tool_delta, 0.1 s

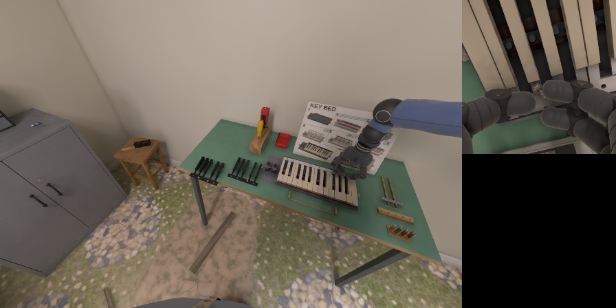R 555 665 551, 2 100 5, -72 -2 70, 6, tips 0 -15 158, 15 13 160, -15 13 160. Base. Camera 705, -1 69 73, 100 1 0

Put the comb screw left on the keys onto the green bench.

R500499504500500500501t500500500i500500500m500500500 B500500500
